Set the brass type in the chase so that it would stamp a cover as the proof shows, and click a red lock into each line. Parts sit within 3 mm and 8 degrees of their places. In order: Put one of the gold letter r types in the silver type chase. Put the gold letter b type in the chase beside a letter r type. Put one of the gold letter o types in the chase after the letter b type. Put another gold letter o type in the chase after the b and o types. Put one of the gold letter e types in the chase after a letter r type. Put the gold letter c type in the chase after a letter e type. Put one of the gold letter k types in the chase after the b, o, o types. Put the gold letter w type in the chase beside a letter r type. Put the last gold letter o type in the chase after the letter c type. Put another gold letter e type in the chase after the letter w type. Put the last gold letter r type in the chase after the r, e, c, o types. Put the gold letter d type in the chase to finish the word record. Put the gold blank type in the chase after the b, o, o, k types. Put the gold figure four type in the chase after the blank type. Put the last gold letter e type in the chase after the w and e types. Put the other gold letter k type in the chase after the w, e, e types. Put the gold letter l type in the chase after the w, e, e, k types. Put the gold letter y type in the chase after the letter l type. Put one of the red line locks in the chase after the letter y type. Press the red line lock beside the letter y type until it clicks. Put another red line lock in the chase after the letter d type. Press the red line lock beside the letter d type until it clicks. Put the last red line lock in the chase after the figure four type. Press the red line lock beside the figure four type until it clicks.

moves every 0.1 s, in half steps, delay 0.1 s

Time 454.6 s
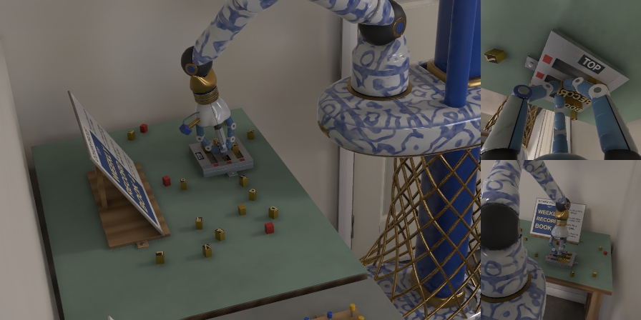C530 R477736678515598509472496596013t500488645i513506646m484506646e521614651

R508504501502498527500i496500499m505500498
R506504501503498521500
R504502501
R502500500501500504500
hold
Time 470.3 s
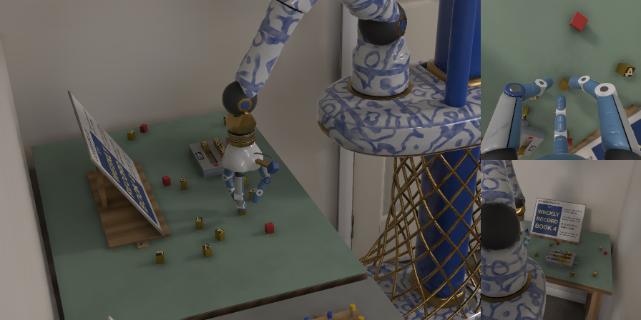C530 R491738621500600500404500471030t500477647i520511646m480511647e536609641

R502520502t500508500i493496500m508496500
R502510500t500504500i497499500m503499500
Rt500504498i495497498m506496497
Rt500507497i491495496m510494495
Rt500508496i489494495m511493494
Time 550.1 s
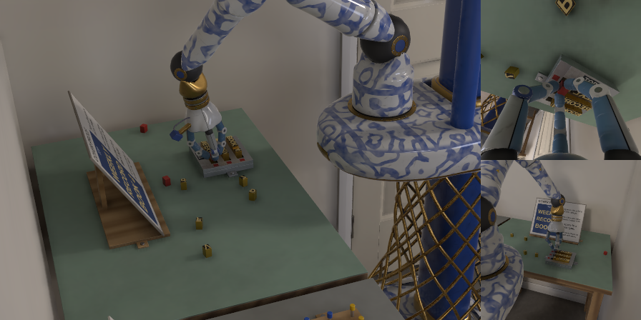C530 R472734669518598512470494595013t500488645i514506646m485506647e511613636

R498506502499500504500
R498504500497500506500
R502504500492498515500
R506504503489498523500
R508502503489500523500
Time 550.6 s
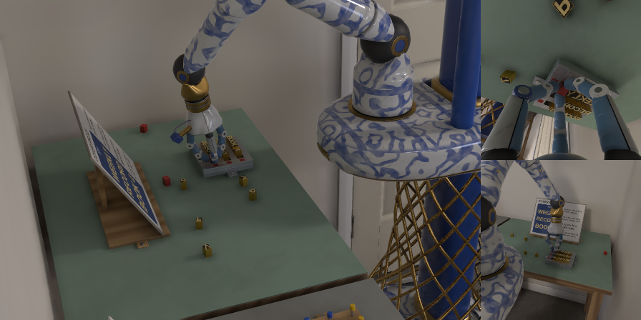C530 R472736669510599509469495595013t500488645i514506646m485506647e512610640

R506500503489500517500
hold
R502500500497500504500
hold
hold
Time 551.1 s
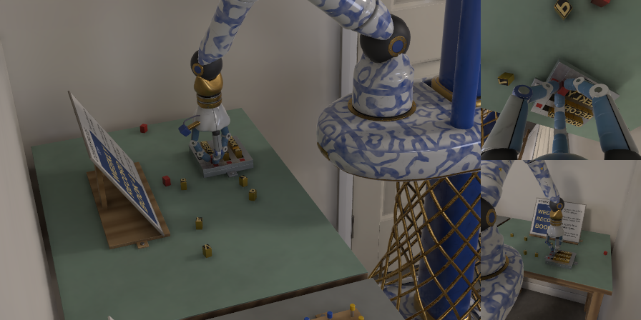C530 R472736669500600503470497595013t500488645i514506646m485506647e513606646

hold
hold
hold
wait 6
Rt500499500i497500499m504500498
Rt500495501i500502500m501502499
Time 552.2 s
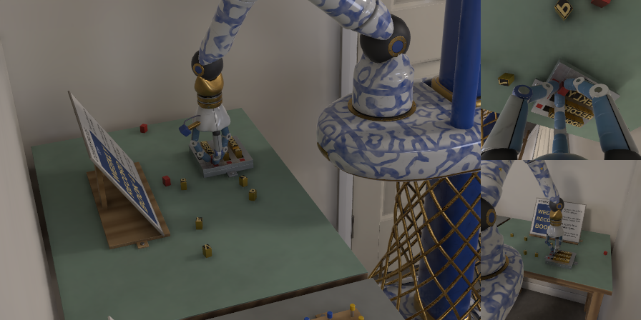C530 R472736669500600503470497595013t500488645i514506646m485506647e513606646

R500498500t500492501i503504501m498504500
Rm497504500
Ri503503500m497503500
Ri501501500
Rm499501500
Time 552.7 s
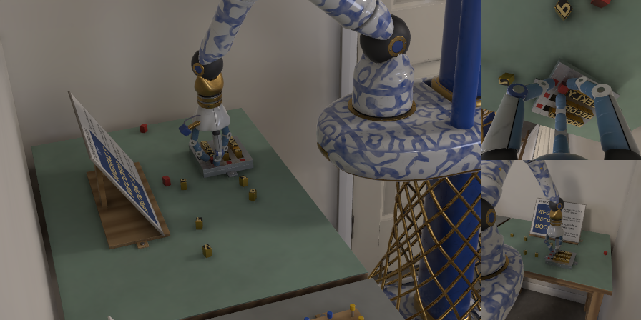C530 R472736669500600503470497595024t500480646i517510647m483510646e513606646

hold
hold
R500490500506500501500
R500478502512500504500m499500501
R499478510517500507500
R495486519521500507500
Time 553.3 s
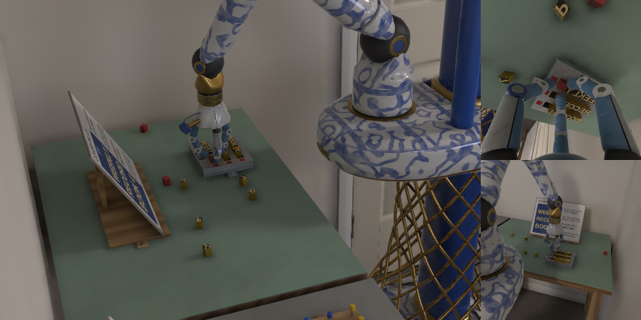C530 R472733670498600508470492595025t500480646i518510647m482511647e515605643

R492496523519498505500m501500500
R493502521514498504500
R496508516
R499512508
R500514502
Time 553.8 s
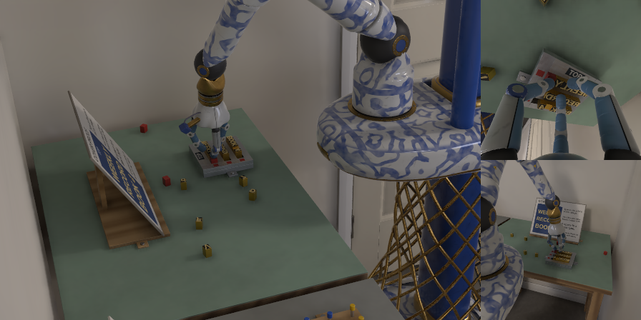C530 R471734675494598519470480593024t500481646i518510647m482511647e516607637

R500514500
R500514502t500497502
R500510502
R500498502t500495503
R500490500t500494503
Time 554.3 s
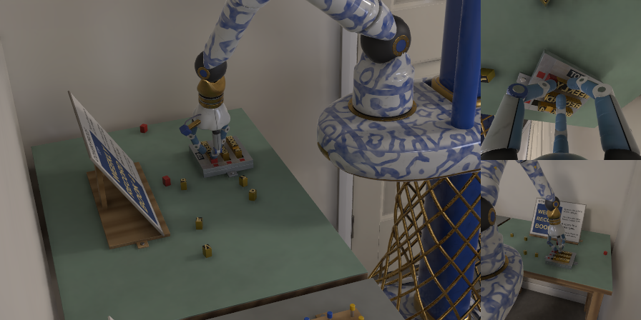C530 R471734675494598519470480593023t500483645i518510647m482511647e515607637

R503484490496500497500t500494503
R505482482490500497500t500498501
R504486486490502497500t500501499
R501492492t500503499
R501498496496500499500t500502499
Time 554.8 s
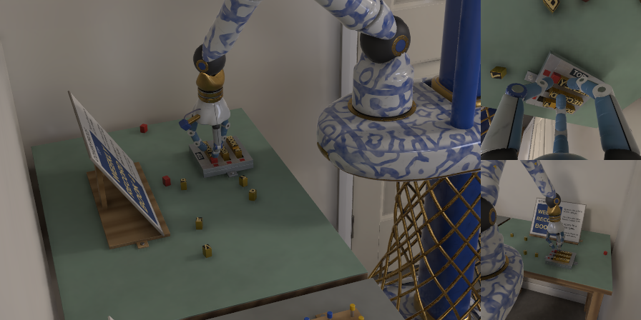C530 R471731672496599514470485594026t500478647i518510647m482511647e518604639

hold
hold
hold
R494498497500490498500t500498500i502501500m498501500
R487498494501476496500
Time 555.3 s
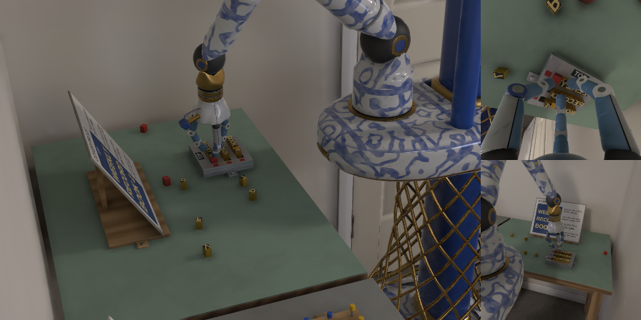C530 R471731672496599513469487594025t500479647i518510647m482511647e518604640

R475498488499454494500t500498500
R465498480497434491500i501501500
R455496477496420489500
R451496474496412489500
R451498474495408491500
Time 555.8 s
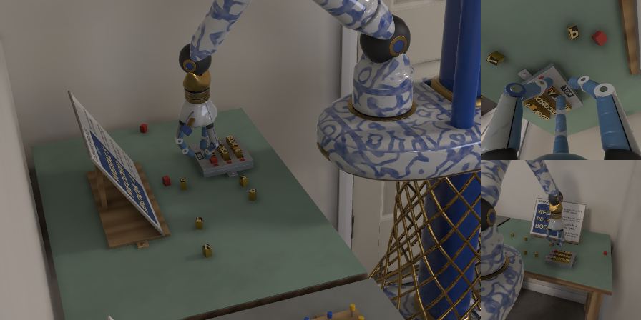C530 R463730667498600509424492565030t500477647i520511647m480512647e515605644

R451498474495408491500
R451500474493410493500e478518527
R451504474493410495500e476522527
R455514475495414495500e471528530
R461522480494426497500e471530528
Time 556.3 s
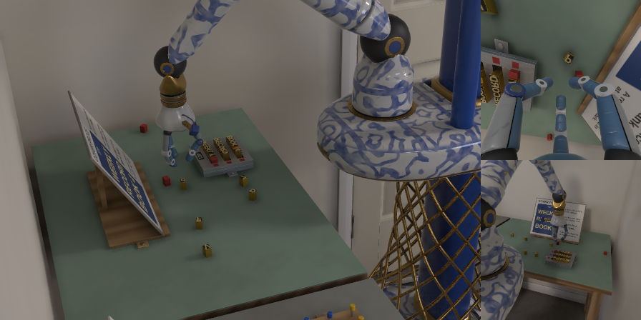C530 R451731659500600503401500488030t500477647i520512647m480512647e509609651

R468522485496444499500e477528521
R479518489496462499500
R491510495498480500500
R496504497
R498502498500498502500
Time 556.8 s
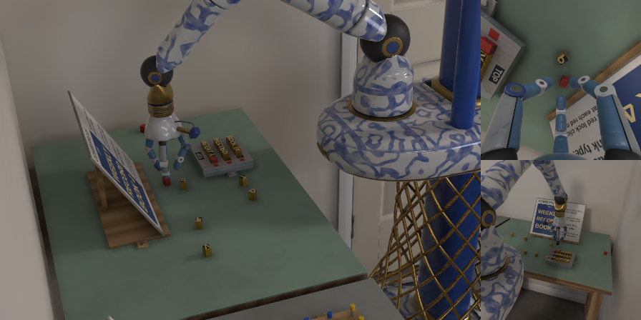C530 R445735656501600501413501451030t500477647i520512647m480512647e503616656

R500500500
hold
hold
hold
R502508500
R504516503
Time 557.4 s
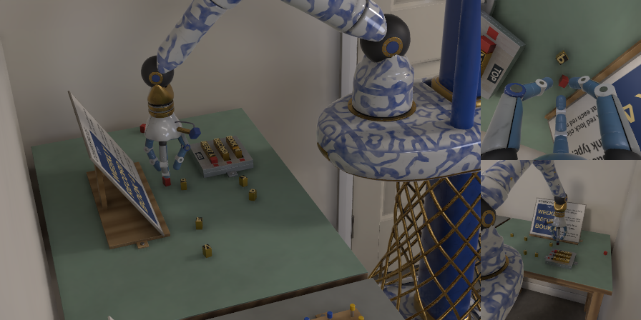C530 R445735656500600500413500451030t500477647i520512647m480512647e504615656

R504524503498498500500
R502528502t500503500i498498500m503498500
R502522502t500509500i493496500m505497500
R502510500t500505500i491495500
Rt500506500i495497500m505497500
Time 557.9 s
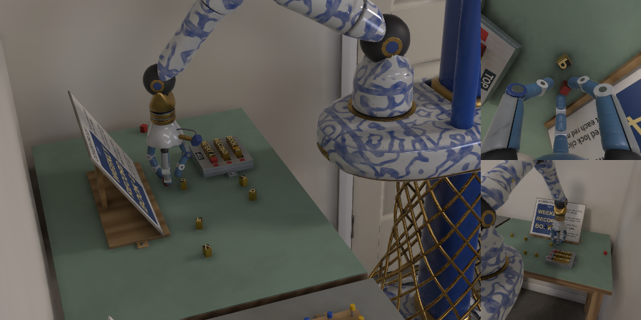C530 R445741657500600500413500450025t500480647i518510647m482510647e501619657

R500500500i499499499m502499499
Rt500504498i496498497m506497497
Rt500506497i491496495m510495495
R500500500t500507496i488494494m512494494
hold
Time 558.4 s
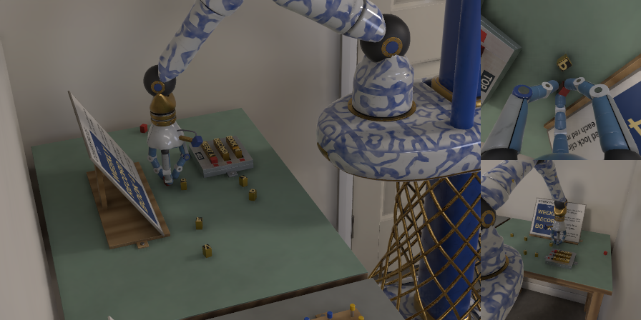C530 R445741657500600500413500450012t500489645i514506646m485506646e501619657

Ri489497495
R500498500t500501500i490498496m510497496
R500484500t500499500i492499497m508498496
R500466500i493500497m507499497
R502448500500504500500t500499500m507500497
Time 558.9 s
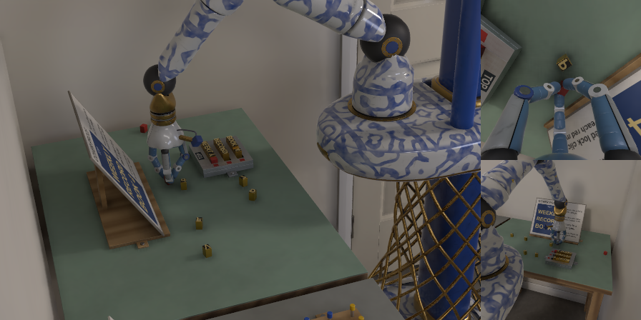C530 R445739656500600500413500450010t500490644i514504646m486505646e503617657

R506438503500508500500i494500498m506500498
R517448507500522500500t500499501
R529466510500540502500
R542486516499560504500i495500498m505500498
R554496518497576504500t500499500
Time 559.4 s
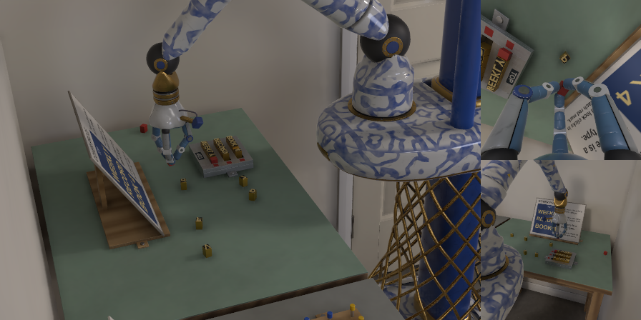C530 R449728658499600500406499465012t500489645i514505646m485505646e509608656

R560498521497584504500
R559500523496584501500
R559500523495584503500
R557500523495582503500
R560502521495584503500
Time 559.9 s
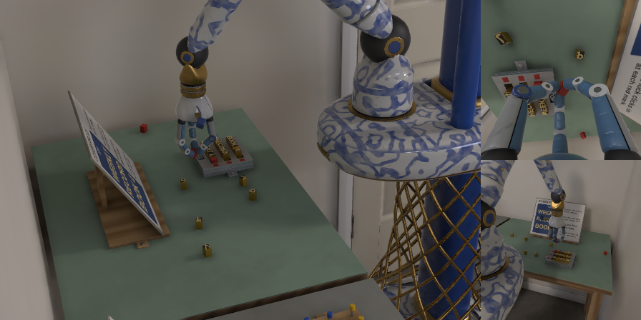C530 R463727664495600499407495537013t500488645i514505646m485506646e516601654

R558504521493582503500
R556510521493576503500
R548516517494568501500
R536516514496552501500
R523512510498534502500
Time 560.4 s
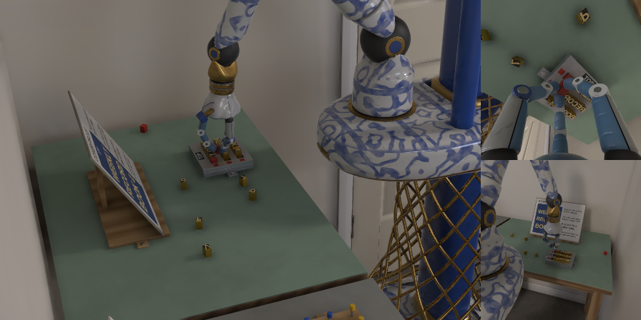C530 R477729669491600499454497589013t500488645i514505646m485506646e521596655

R514506504498516500500
R506504501498506500500
hold
R500500502500500500500
hold
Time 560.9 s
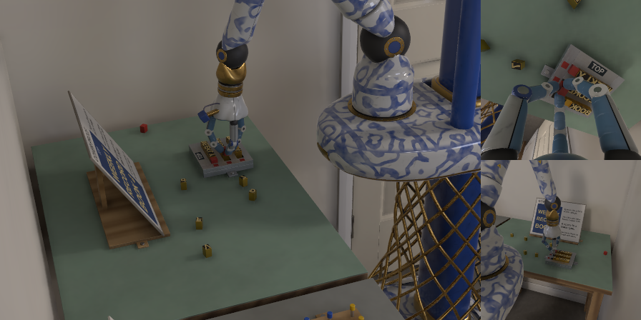C530 R481731671490600499470498595013t500488645i514505646m485506646e521596656

hold
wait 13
R500506502502510500500
R499512504504516501500
R498516502508512501500
R498514500508504503500
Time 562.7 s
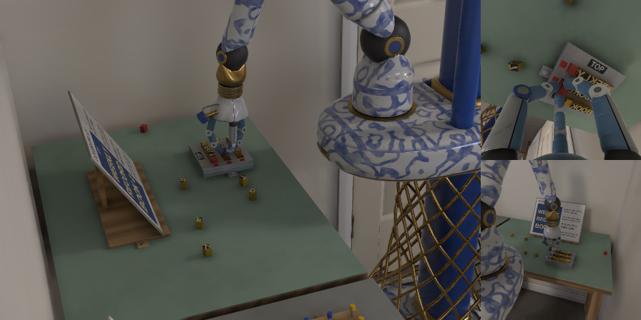C530 R481733671490600501476497597013t500488645i514505646m485506646e520597655

R502512500506500503500
R502508502
R504506503500500498500
R504504503499500496500
R500506502499500492500
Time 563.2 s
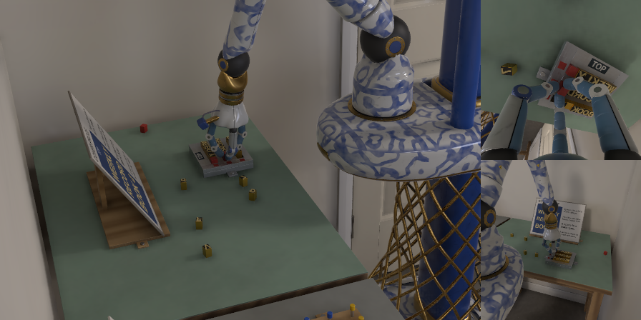C530 R481735672489599505477493597013t500488645i514505646m485506646e518599653

R496506499500500486500
R494504499500502486500
R496502499500502490500e488518474
R498500502499500494500
hold
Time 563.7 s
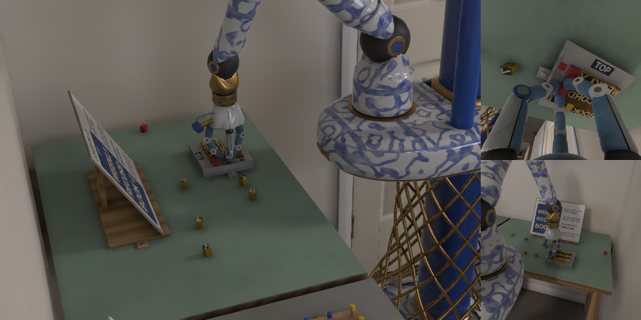C530 R480737672499600504477496597013t500488645i514505646m485506646e515603647

R500500500
hold
hold
hold
hold
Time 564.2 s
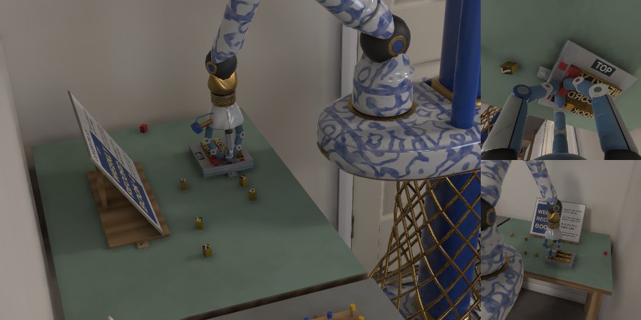C530 R480737672500600504477496597013t500488645i514505646m485506646e515604647

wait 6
Rt500498501i497501499m504500499
Rt500495501i500503500m500502500
Rt500492502i503505501m498504501
Rm497504500
Ri503505501
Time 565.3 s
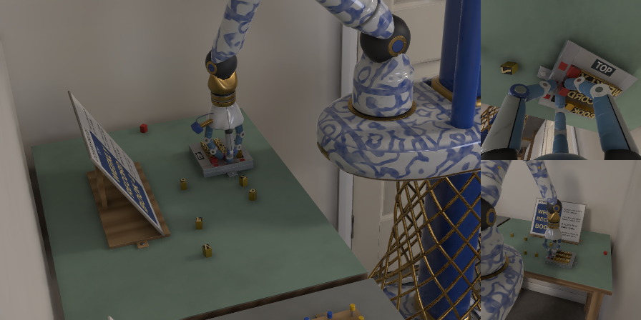C530 R480737672500600504477496597019t500482646i516507646m484508647e515604647

Ri503504501m498503500
Rm498503501
Ri504503501
hold
Ri504502501m497503501
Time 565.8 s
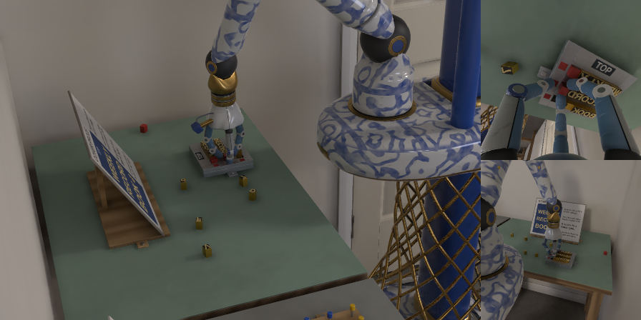C530 R480737672500600504477496597023t500480647i516511646m483510646e515603647

hold
Ri504501502
Rm497502502
Ri505501502
hold
R498490500504498501500i505500502m496502502
R498478502510496503500
R499478508515492506500i504500501m499501500
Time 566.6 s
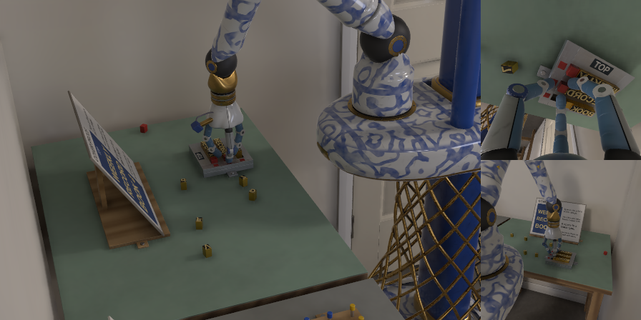C530 R480735672499600506476494597027t500480647i519511647m481511648e516603646

R499486518519492507500i500500499m502499499
R494494523517492505500i497499499
R493500521514494502500
R496506516
R499512508
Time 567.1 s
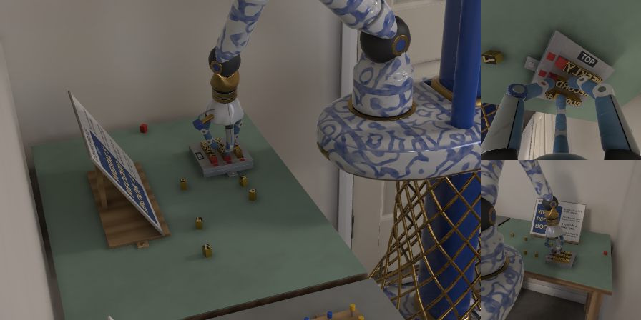C530 R479733677494598519471480594026t500480647i519510647m482511647e519603639

R500514502
R500516500
Rt500497501
Rt500494503
R499500504t500493503
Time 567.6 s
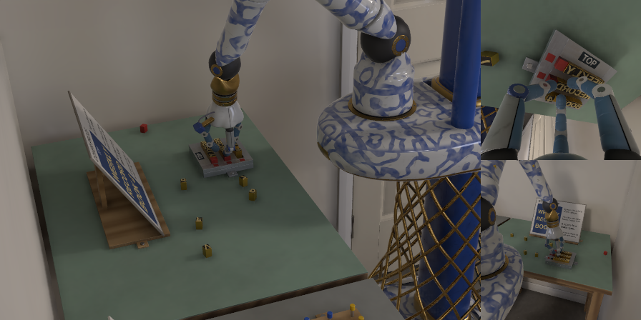C530 R479734677494598519471480594023t500484644i518510647m482511647e517604640

R500490500t500492504
R503484492498502500500t500493503
R506482485492504499500
R506486487490504497500t500501499
R503492492492502497500t500503499
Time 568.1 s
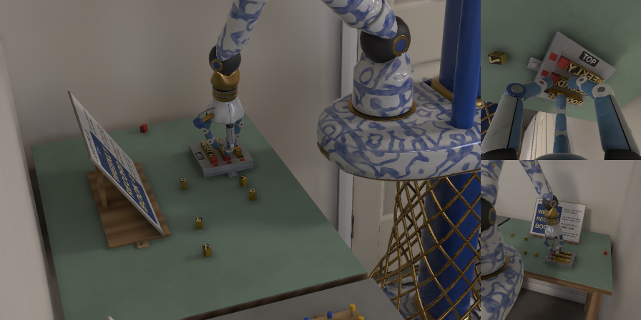C530 R480731675496599515472484595028t500476648i518510647m482511647e520601640

hold
hold
R500500500500502500500
hold
hold
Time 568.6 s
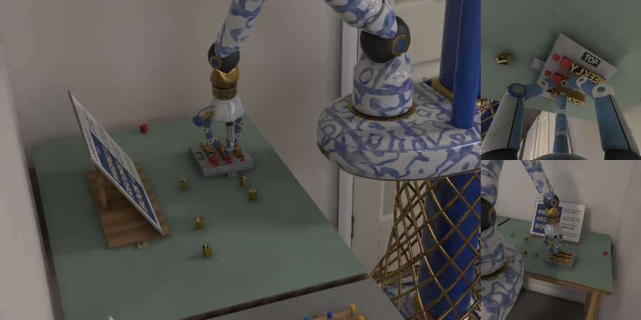C530 R480731675496599514473486595026t500479647i518510647m482511647e520601641

R489498508498494498500t500499500i501501500m499500500
R473498520498488498500t500498500i502502500m498501500
R448498539496478497500
R425498555497468495500
R411498567495460495500
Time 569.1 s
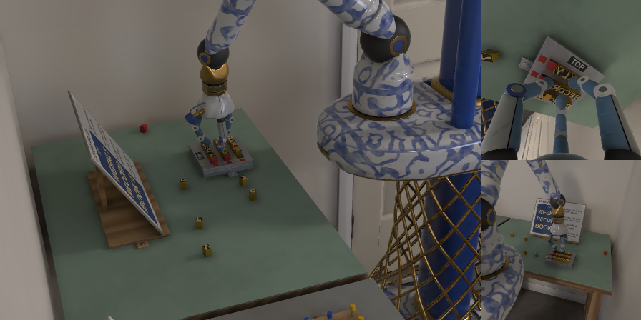C530 R472730680497599511462488592030t500477647i520511647m480512647e517602645

R402496572495456495500
R400496574495456495500
R400498576494456497500
R400498576494456497500
R400498574494456499500
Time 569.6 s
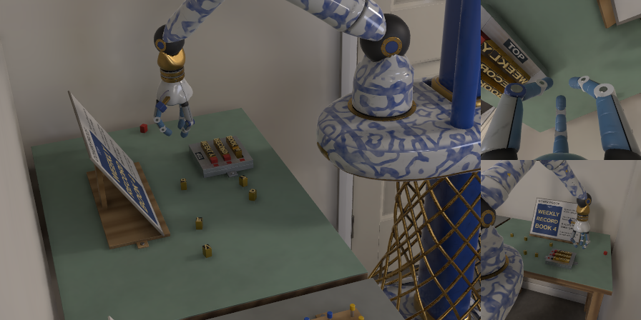C530 R446730698500600505429496570030t500477647i520512647m480512647e503615662

R407498569494460499500
R416500562494464499500
R436500547496472501500
R459500530498482502500
R478500515498490502500
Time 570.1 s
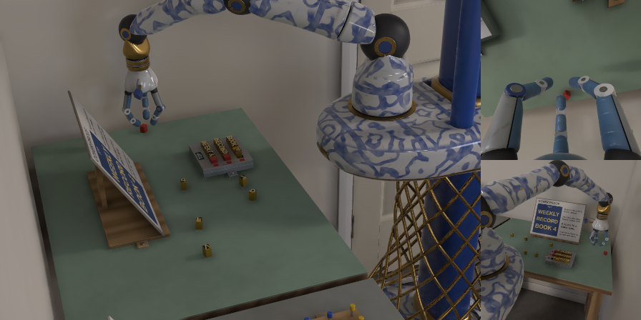C530 R425730713501600500410501544030t500477647i520512647m480512647e494639682

R489500504
R496500501
hold
hold
hold
B498494500
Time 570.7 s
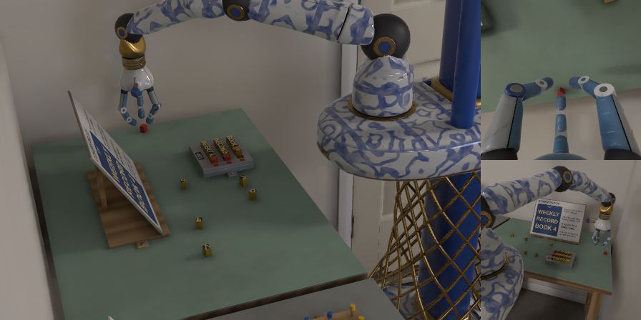C530 R423730714501600500409501542030t500477647i520512647m480512647e494641683

B494484500
B491475500
B491475500
B493481500
hold
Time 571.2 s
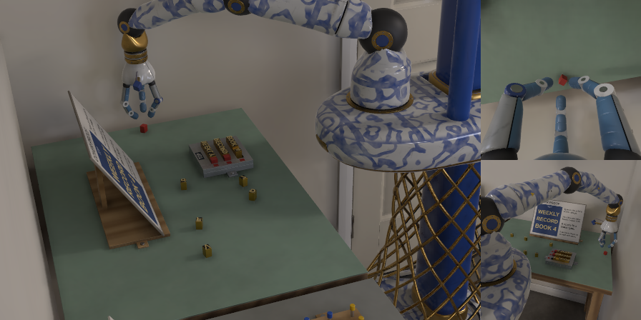C530 R423730724500600499409501542030t500477647i520512647m480512647e494641692

hold
hold
hold
hold
R500506498
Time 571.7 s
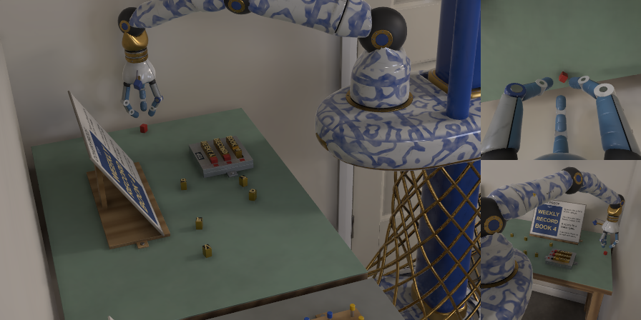C530 R423730725500600500409501542030t500477647i520512647m480512647e494641695

R500514498500498500500
R502526500
R502536500500498502500
R502542498
R500540498t500504500i497498500m503498500
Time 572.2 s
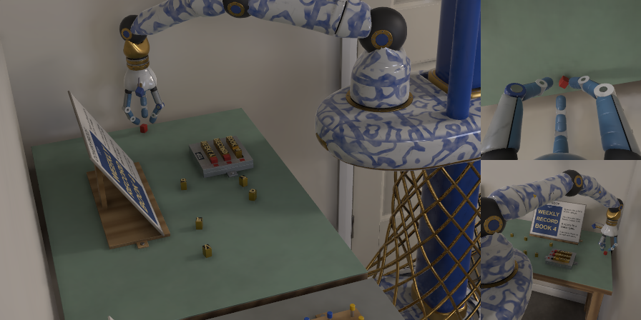C530 R424736725500600499409500541030t500477647i520512647m480512647e494643695

R500528500t500506500i495497500m505497500
R500516500t500506500i495497500m505497500
Rt500506499i494497499m506497499
Rt500505499i495497499m506497499
Rt500503498i495497497m505497497
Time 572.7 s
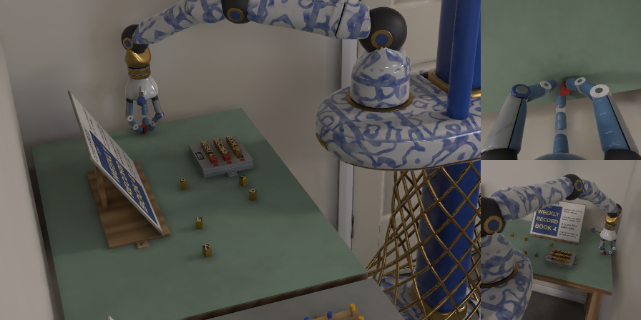C530 R424741725500600499409500541018t500485647i515509647m485509647e493647695

Rt500504497i492495495m508496495
Rt500506497i488494494m511494494
hold
Rt500503499i489497495
R500496500t500501500i490498496m510498496
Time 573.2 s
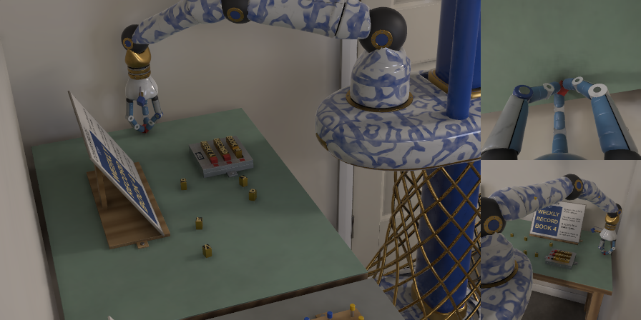C530 R424741725500600499409500541010t500490644i514504646m486505646e493647695

R500484500t500499500i492499497m508499497
R502468500i493500497m507500497
R504448499t500499500i494500497
R509436493500502498500i494500498m506500498
R530446476502510498500t500499501
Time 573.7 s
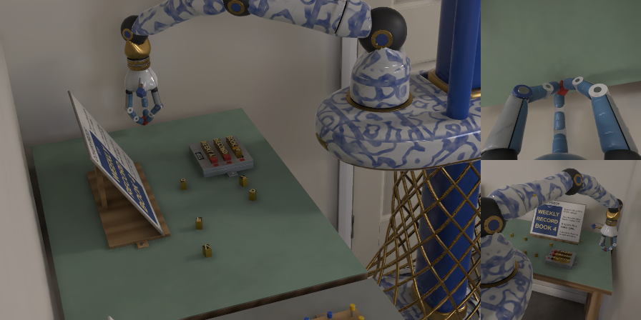C530 R425732724500600500409500542012t500489644i515505646m486505646e494639694

R553468457503520496500i495500498m505500498
R577484435503530496500i495500498m505500498
R593494421501536494500t500499500
R604498415503538494500
R604500413503540494500
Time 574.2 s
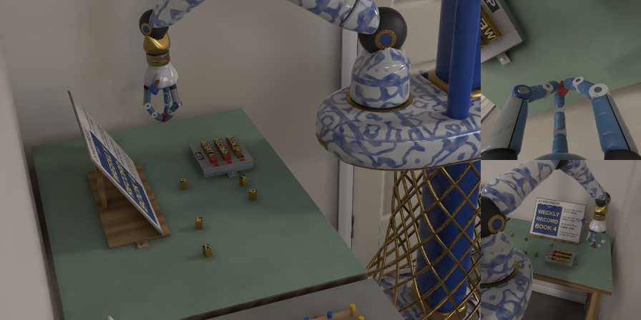C530 R445727708502600502423501564013t500488645i515505646m486505646e503616678

R604502413503540494500
R604502413503540494500
R606502413505540493500e548458426
R604504413505540493500e548466426
R597512418505538495500e542474436
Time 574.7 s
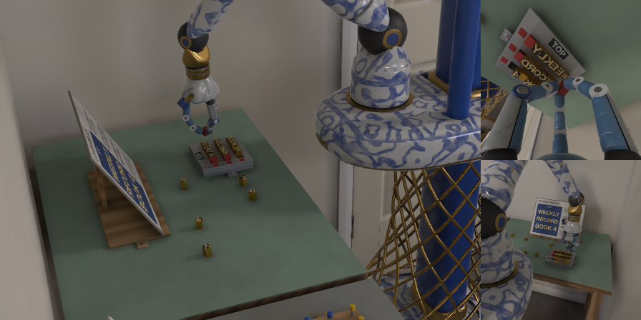C530 R473728686507600504451500587013t500487645i515505646m486505646e516603660

R586516428503534496500e536484447
R565516447503524496500e524492461
R544514464503516496500
R521508481
R509504491500504498500
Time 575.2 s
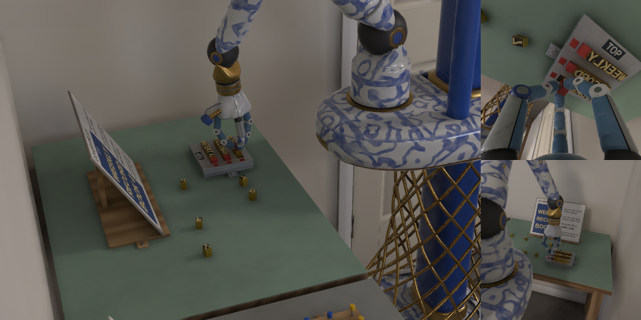C530 R488731674509599506469498595013t500487645i515505646m486505646e522600651

hold
hold
hold
hold
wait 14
R502506502502506500500
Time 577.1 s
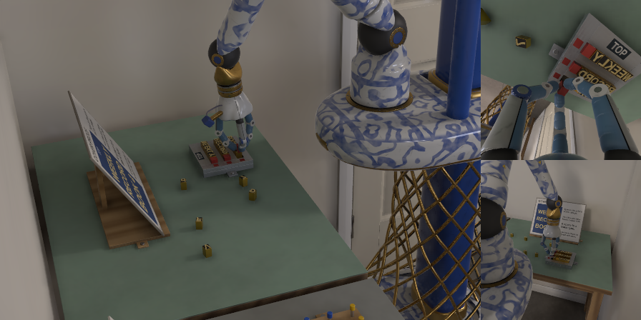C530 R489731674510599506470498595013t500487645i515505646m486505646e522600651

R504514503504510501500
R502518502506508503500
R500516500506502503500
R498512500
R498508500502500500500
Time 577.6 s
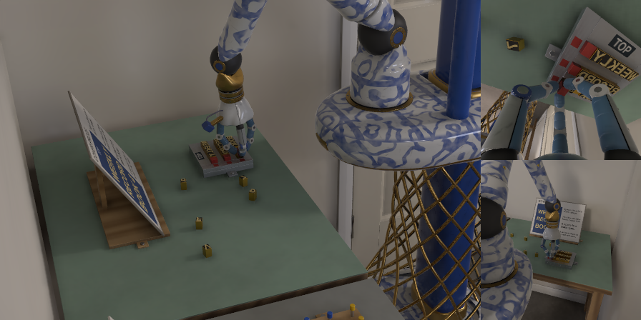C530 R489735674509599509474494596013t500487645i515505646m486505646e520602649

R496506501
R496504499497500504500
R498504500493500507500
R504502503492500513500
R506502503492498511500
